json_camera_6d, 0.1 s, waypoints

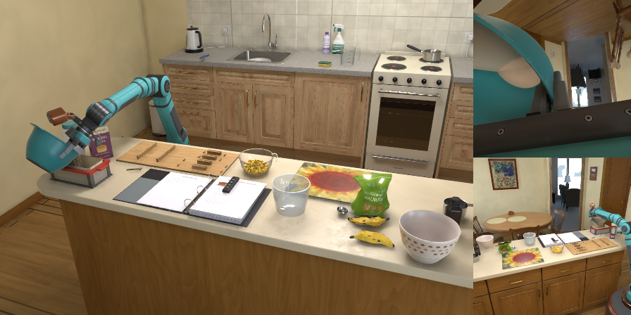R -720 -12 1817, -64 76 -15, 65 42 -63, 5. Base. Camera 1851, -4 -90 -44
{"arm": {"position": [-0.720, -0.012, 1.817], "rotation": [0.414, 0.499, 0.761, 0.652, 0.421, -0.631], "gripper": 0.005}, "base": [0.000, 0.000, 0.000]}

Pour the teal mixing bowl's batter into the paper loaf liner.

{"arm": {"position": [-0.718, -0.017, 1.817], "rotation": [0.377, 0.531, 0.759, 0.646, 0.436, -0.626], "gripper": 0.000}, "base": [0.000, -0.001, 0.000]}
